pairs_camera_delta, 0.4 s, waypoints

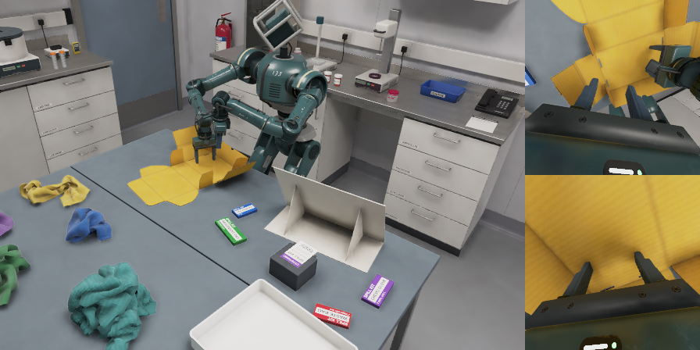R -281 -77 2030, -4 85 53, -90 20 -39, 75. L -193 -145 1792, -13 74 66, -18 -67 72, 50. Base. Camera 1028, 4 -85 -53

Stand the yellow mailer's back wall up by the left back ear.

R: position x=-1 y=+13 z=+9 rotation rx=+0.4 ry=+0.3 rz=-0.3 grip=+1 | L: position x=-25 y=+23 z=-20 rotation rx=-4.1 ry=+14.4 rz=+9.5 | base forward=+0 left=+0 turn_left=+0.0
